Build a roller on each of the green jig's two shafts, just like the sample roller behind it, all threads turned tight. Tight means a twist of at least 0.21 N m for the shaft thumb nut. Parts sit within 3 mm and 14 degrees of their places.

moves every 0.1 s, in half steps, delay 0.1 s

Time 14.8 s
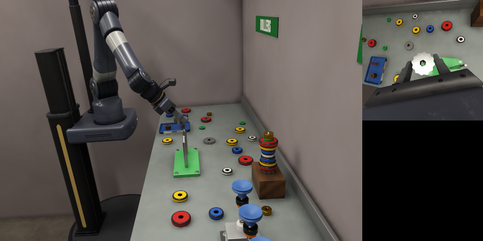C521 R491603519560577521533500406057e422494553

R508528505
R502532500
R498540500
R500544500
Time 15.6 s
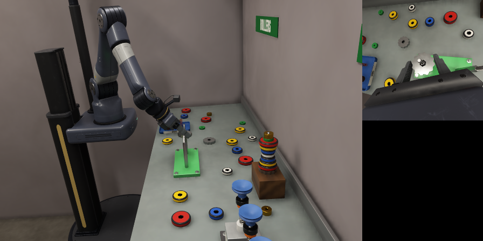C521 R492621520560577521533500406057e430501543

R502578502
R504568502
R504550502
R504534502500500498512
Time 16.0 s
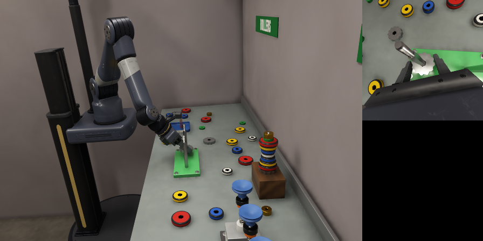C521 R492637520560577521533500406057e437512534

R502516502
hold
R500500502
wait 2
R500476502
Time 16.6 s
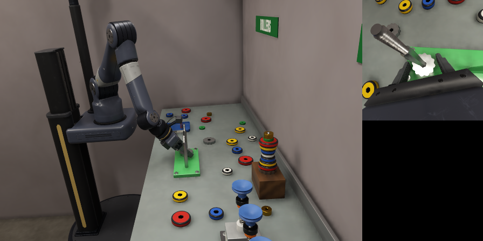C521 R493640520561577521533500406069e439515531

R500448502
R498420502
R498404502
R502394504
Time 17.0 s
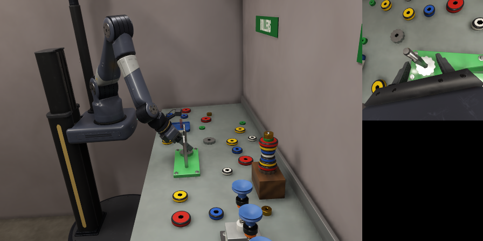C521 R493633520561576521533500406069e435508537

R507394511502498502505
R520400526
R534418541500498500500
R549462559
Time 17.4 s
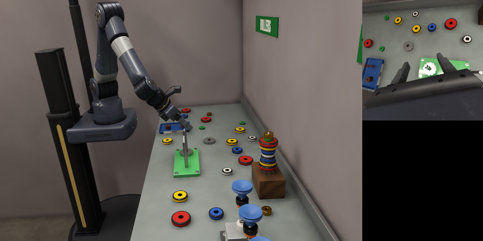C521 R494610521560577522534500406074e426496551

R560510572500498498500
R562544574
R556560567500498500500
R551570563
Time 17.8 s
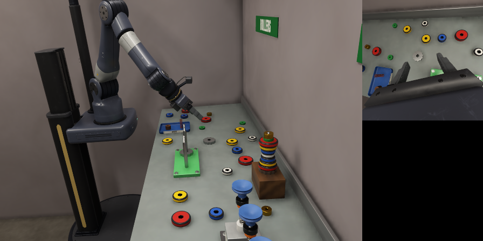C521 R507607537560577522535500406074e431495558

R547572558
R538566546500498498500
R529558533
R516542520
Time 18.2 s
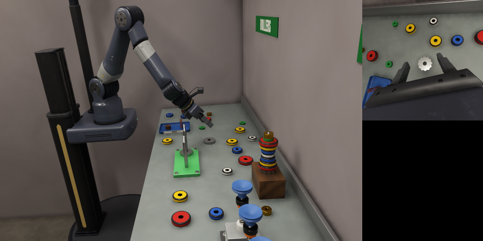C521 R517622549560577523536500407074e446503557

R505526509
R502514502
R500508500
hold
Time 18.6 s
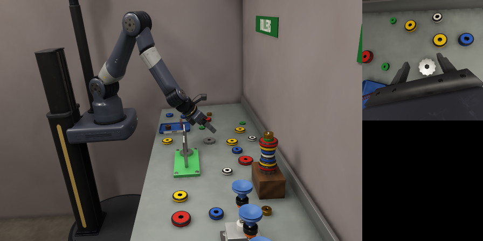C521 R520629552560577523536500407074e452508556

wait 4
R498498500
hold
hold
R496520498
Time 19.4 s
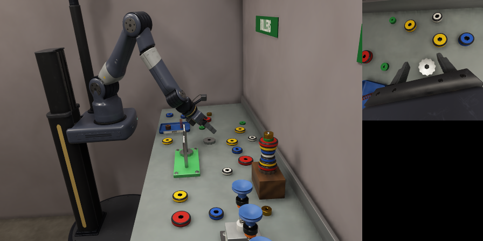C521 R520630552560577523536500407074e452508556

R492542495
R495550493
R496544496
R496536498
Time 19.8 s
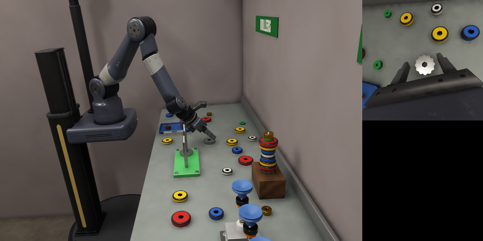C521 R519638551560577523536500407074e456513553

R498528500500500500477
R498516500
hold
hold
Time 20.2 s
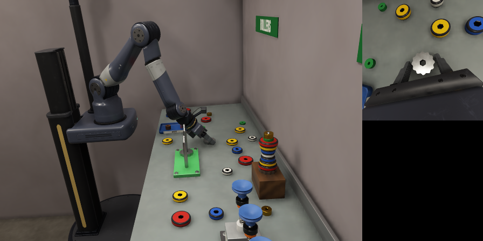C521 R518644551560577523537500407059e460518551

R500498500
hold
R500498500500500500492
hold
R498498500
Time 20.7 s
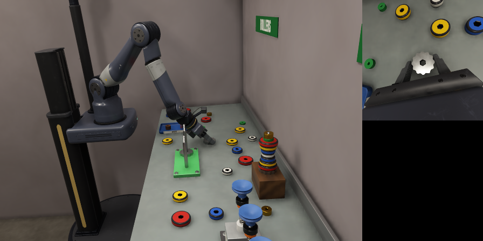C521 R519644551559577523536500407057e460518551

hold
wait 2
R498474500
R498446500500502500500
R492418495500504500500
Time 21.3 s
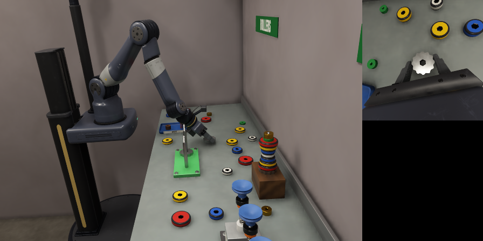C521 R519642550560577523536500407057e459517551

R489402489502504500500
R482396476500504500500
R475398466500506500500
R466406453500506500500
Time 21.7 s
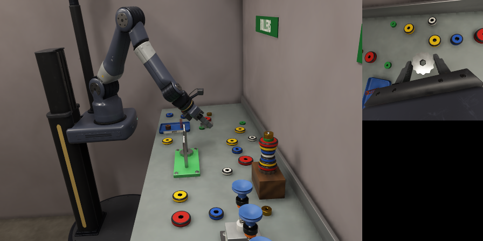C521 R516619547561577521533500406057e445503557

R459418442500506500500
R452432429500508500500
R447446421500508500500
R443456417500508500500
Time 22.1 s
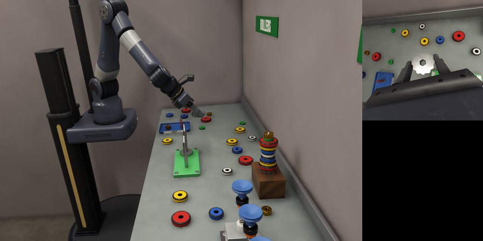C521 R506602533562577518528500404057e429494560

R442466412500508500500
R438476408500508500500
R438488408500508500500
R440500410500506502500
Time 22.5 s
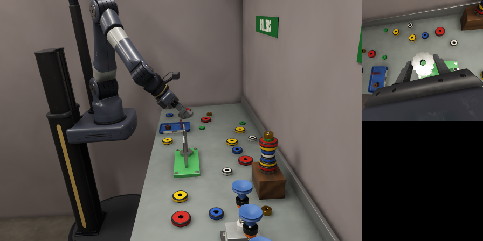C521 R493596513563576514522500402057e421492556

R440508408500506502500
R445510419498508500500
R454510434498506500500
R468512455500504500500
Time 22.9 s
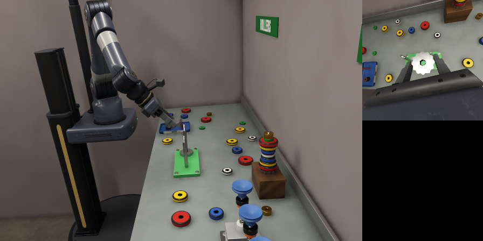C521 R480597495563577511517500401057e417495547

R482514474500504500500
R493510489
R498506496
hold
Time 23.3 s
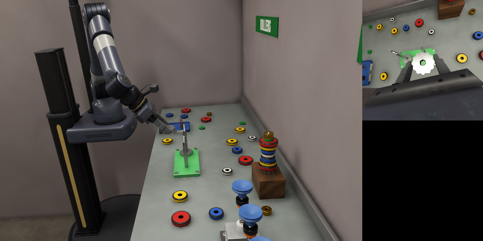C521 R477600490564577510515500401057e416497542

hold
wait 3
R500500504
hold
hold
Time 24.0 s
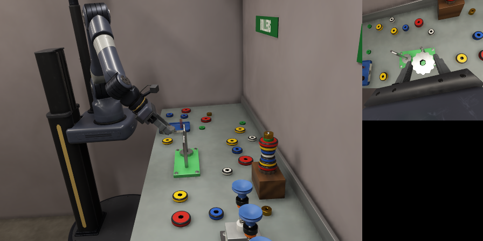C521 R477600489564577510515500401057e416498542

R500498500
hold
R504500502
R522502504
R541504508
R555506511
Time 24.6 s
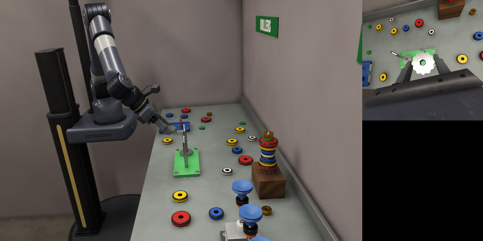C521 R479600490564577510515500401057e417498542

R557508509
R544514506
R522520504
R508526503
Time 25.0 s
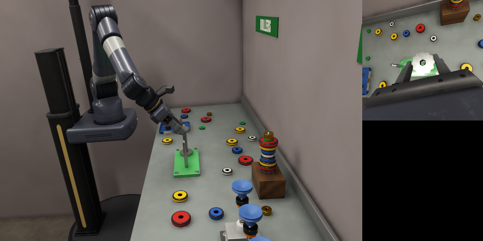C521 R490603491563577510515500401057e423500541

R502532502
R500540500
R498544500
R498550502
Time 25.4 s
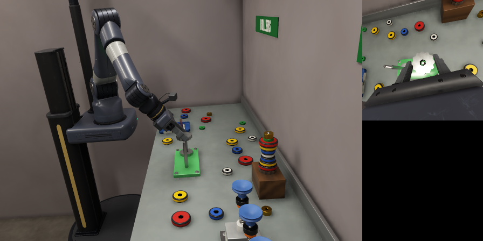C521 R492610492563577510515500401057e426503537

R498554502
R500566500
R502576500
R502576500
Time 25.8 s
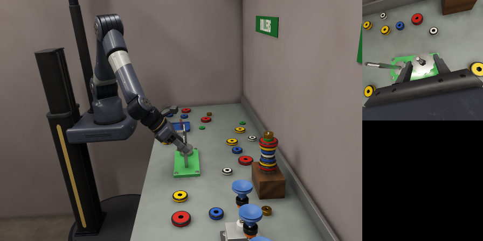C521 R491621492563577510515500401057e429510531

R502568500
R500552500
R500534500500500500512
R500514500
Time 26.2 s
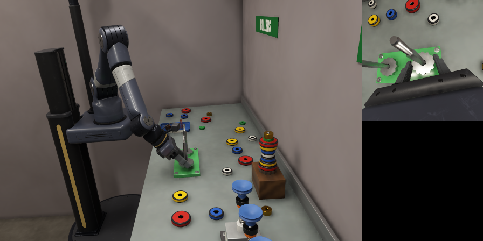C521 R491638492563577510515500401057e433519523

hold
hold
hold
hold
R480492498
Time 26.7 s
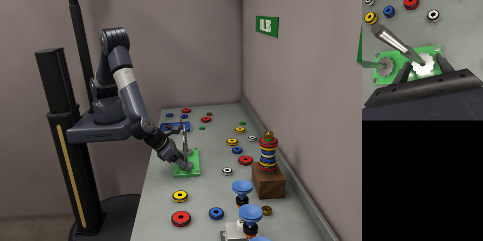C521 R491640492563577510515500401069e434521522

R459484490
R444476471500504500500
R440476448500510500500
R461478424500516500500
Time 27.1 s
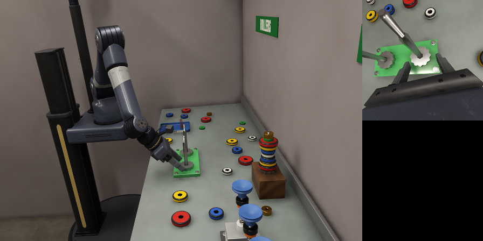C521 R486638490563577510514500401069e429518522

R488484409500520500506
R505488400500522500500
R511490399498522500500
R513492401498522500500
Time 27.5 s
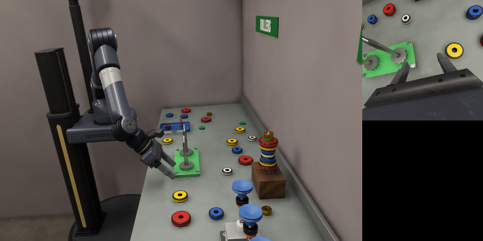C521 R479633469564577500500501400075e424521518

R515492401500524500500
R515490399500524500500
R513490399498524500500
R513490403498522500500
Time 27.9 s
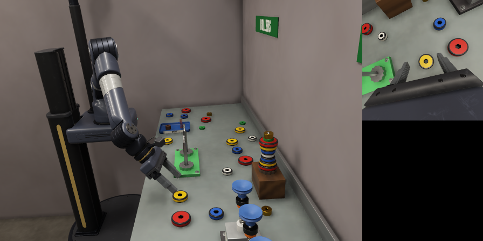C521 R482632450563577491484501401075e425529512

R512490407500522500500
R511492421500520500500
R507494440498514500500
R506494460498510500500
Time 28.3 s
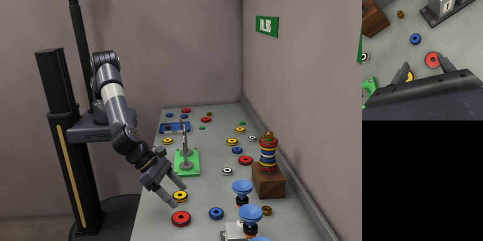C521 R485630426560577479467501406075e426540506

R504496476
R503496488498502500500
R500498496498502500500
hold
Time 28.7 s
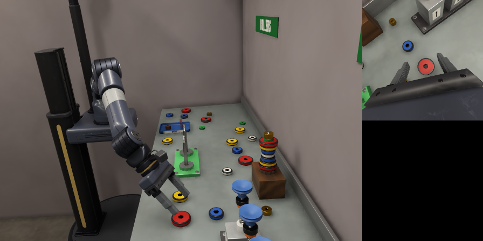C521 R486630420559577476463500407075e427545505

hold
R500504502500494500500
R498510504500486500500
R498518504500478500500
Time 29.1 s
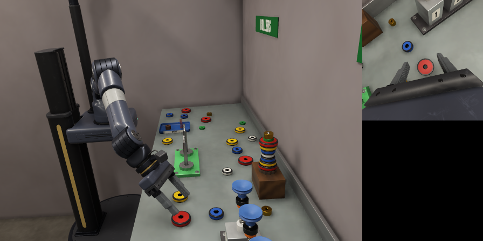C521 R486630419560577477464500407075e427545504

R498520504500474500500
R498524504500474500500
R498524504500474500500
R498528504500480500500
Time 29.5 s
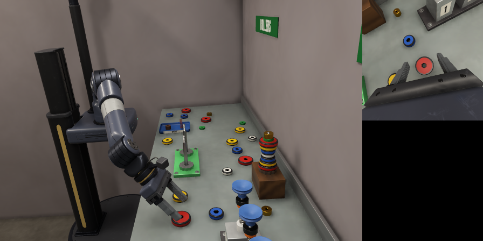C521 R486635420563577488481500402075e425555501

R498530504500490500500
R500528504500496498500
R500522502500498498477
R498514500
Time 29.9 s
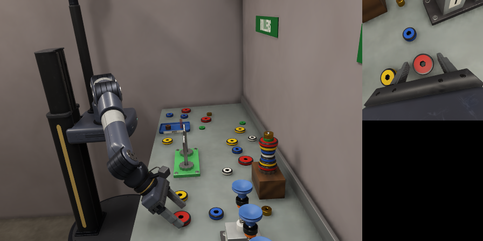C521 R485642420564577494491500400075e425565499

hold
R500500502
R500498502
hold
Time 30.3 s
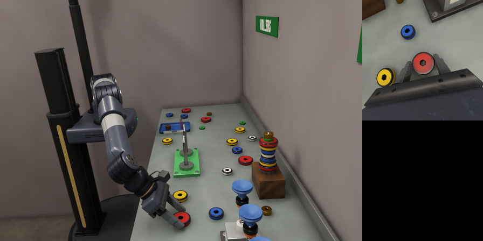C521 R485644420564576495491501400058e425567499

R500498502498500500493
R500498502498500500504
hold
hold
R499476506
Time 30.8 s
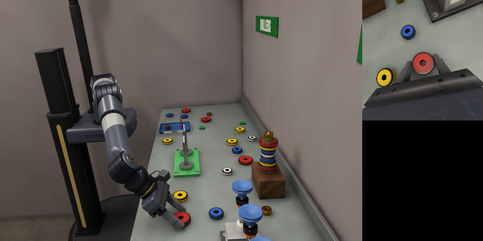C521 R485644420564576494491500400058e425567499

R499454514500498500500
R501436536500494500500
R503434560500492500500
R505428575500490502500
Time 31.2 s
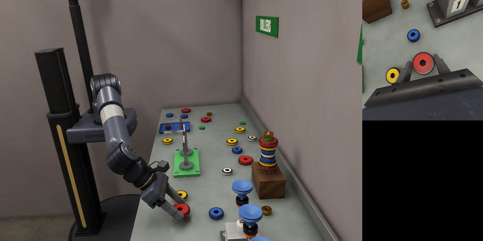C521 R485636424565576495493500400058e425556501

R505426579502488502500
R505426579502488500500
R503428579500490500500
R505428583500490500500
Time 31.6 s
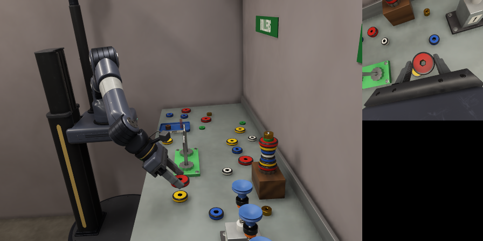C521 R487620440564577500501500400058e425533510

R505432583502488500500
R504438587502488500500
R504444591500488500500
R506450595500486500500
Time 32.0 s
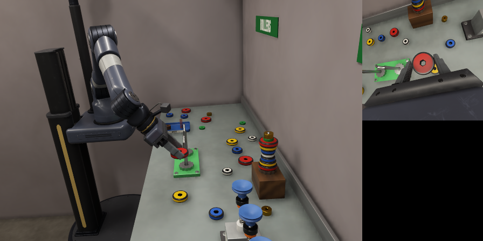C521 R488606458564577505508500400058e424515522

R505460597502486500500
R507470603502488500500
R505480603500488500500
R505494605500488500500
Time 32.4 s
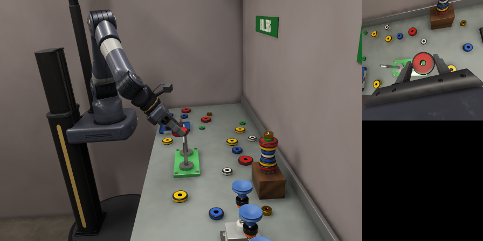C521 R489597479563577511517500402058e422503536

R505506605500488500500
R507512603500490500500
R507514603502490500500
R504516593502490500500
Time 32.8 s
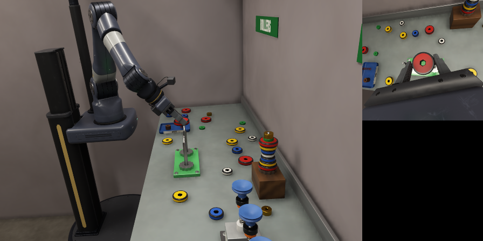C521 R491597502562577516526499403058e421496547

R503514577500490500500
R502514550
R500516526500496500500
R501510510
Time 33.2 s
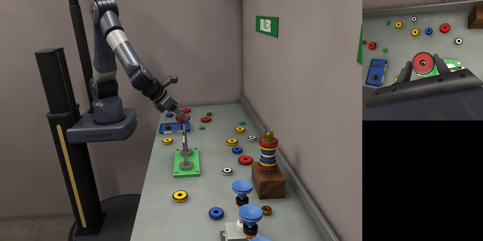C521 R492601519561577520531500405058e422493554

R500504502
hold
hold
hold
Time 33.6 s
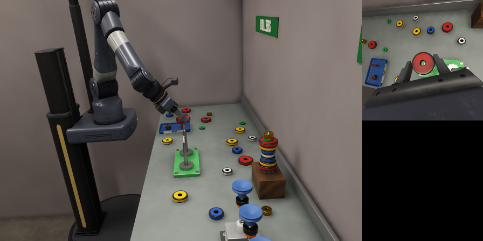C521 R492602520561577521533500405058e422494553

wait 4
R500512498500496500500
R500528498500492500500
R498540500
R498544500500498498500
R500546500
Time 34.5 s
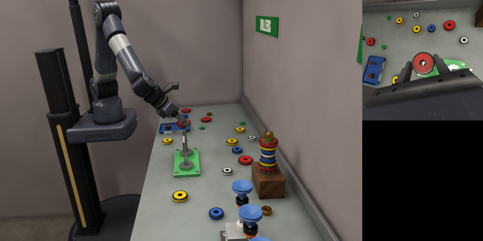C521 R492608519560577523536500407058e425496549

R500550500500500500500
R500560502
R498572500
R500576500
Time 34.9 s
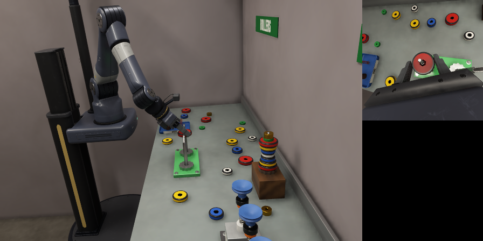C521 R492619519560576523536500407058e430502542

R500572500
R500554500
R500534500500500500513
R500516500
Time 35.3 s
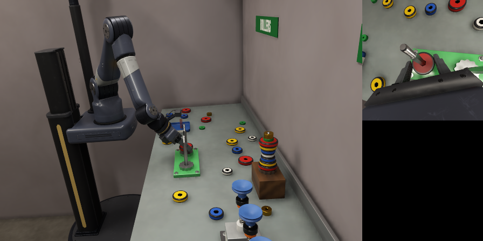C521 R492634520560577524536500407058e437511533

hold
hold
hold
hold
R498476502500498500500
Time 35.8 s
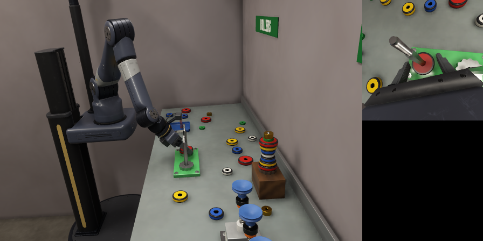C521 R492637519560577524536500407071e438513532

R498450502
R498426502500496500500
R498408504500494500500
R498400504500492500500
